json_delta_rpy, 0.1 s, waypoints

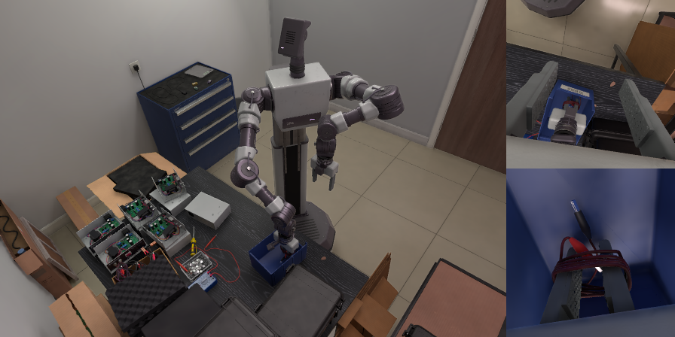R 529 -183 768, -1 2 -100, -83 -55 0, 21. L 388 22 1038, -1 0 -100, 80 60 0, 75. Camera 1339 -362 2102, -73 7 -68, 18 98 -9

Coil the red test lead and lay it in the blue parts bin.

{"right": {"position": {"x": 0.5, "y": 0.1, "z": -2.6}, "rotation": {"roll": -0.9, "pitch": -0.2, "yaw": -5.0}, "grip": 0.21}, "left": {"position": {"x": -0.2, "y": 0.2, "z": -0.3}}}
